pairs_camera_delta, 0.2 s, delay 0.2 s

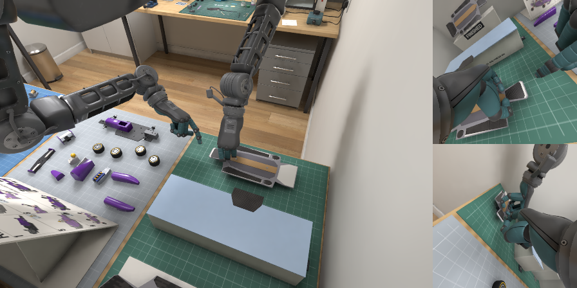R -117 -10 771, 3 94 35, 93 11 -36, 0, tips 33 78 95, 29 110 121, 6 40 64, -10 38 58. L 31 32 759, 5 62 79, 20 -78 60, 11, tips 18 -29 106, 18 -65 108, 6 -44 74, -10 -40 66. Base. Camera 1470, -2 -67 -74

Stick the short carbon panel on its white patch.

R: position x=+0 y=+0 z=+0 thumb thumb_x=+0 thumb_y=+0 thumb_z=+0 index index_x=+0 index_y=-1 index_z=+0 middle middle_x=+0 middle_y=+0 middle_z=+0 ring ring_x=+0 ring_y=+0 ring_z=+0 | L: position x=-2 y=-3 z=+2 rotation rx=-0.6 ry=-11.2 rz=-12.8 grip=+1 thumb thumb_x=+0 thumb_y=+1 thumb_z=+0 index index_x=+0 index_y=+0 index_z=+0 middle middle_x=+0 middle_y=+0 middle_z=+0 ring ring_x=+0 ring_y=+0 ring_z=+0 | base forward=+0 left=+0 turn_left=+0.0
